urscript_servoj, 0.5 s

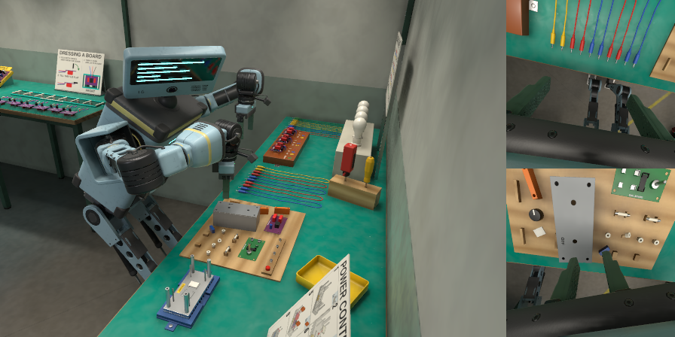R joints 137 44 -92 117 106 -94 51, 434 -179 138, -1 -1 -100, 37 -93 1, 34. L joints 141 51 -79 126 118 -104 80, 364 208 211, 1 1 -100, 0 -100 -1, 110. Torso joints 367. Base. Camera 828 -1160 732, -27 86 -43, 95 31 4
servoj([2.3988, 0.7694, -1.6034, 2.0449, 1.8511, -1.6421, 0.8973]) # right
rq_move(177) # right
servoj([2.4643, 0.8914, -1.3706, 2.2033, 2.0519, -1.8165, 1.3957]) # left
rq_move(0) # left
set_torso([0.367])
set_base([0.000, 0.000, 0.0000])

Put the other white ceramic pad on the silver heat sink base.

servoj([2.3064, 0.5008, -1.6619, 2.0092, 1.7459, -1.5052, 0.9934]) # right
servoj([2.4629, 0.8919, -1.3711, 2.2045, 2.0508, -1.8149, 1.3958]) # left
set_base([0.000, 0.000, 0.0001])
